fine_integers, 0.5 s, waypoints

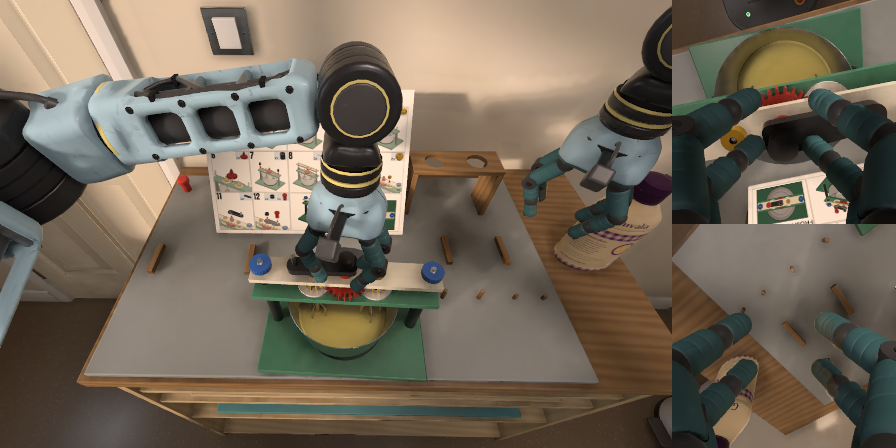R 420 -301 1113, 1 0 -100, 64 77 1, 40, tips 19 -28 131, 19 28 132, -19 28 131, -19 -28 131. L 351 -10 1080, -14 4 -99, 26 96 0, 29, tips 19 23 131, 19 -22 131, -19 -22 131, -19 22 131. Base. Head 0 50. Camera 131 -2 1430, 64 0 -77, 0 -100 0
41964,-30090,111314,10692,29499,98,4009,1851,-2843,13113,1857,2786,13151,-1857,2793,13131,-1857,-2773,13116,35055,-958,107995,-3965,-29718,-305,2929,1860,2322,13117,1857,-2227,13118,-1857,-2190,13101,-1857,2155,13090,0,0,0,24,8727

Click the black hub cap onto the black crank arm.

41963,-30089,111316,10692,29495,82,4029,1851,-2881,13107,1857,2759,13149,-1857,2857,13122,-1857,-2786,13112,35003,-980,109615,-3964,-29715,-302,2869,1860,2241,13118,1857,-2209,13105,-1857,-2255,13096,-1857,2269,13081,3,0,0,31,8731
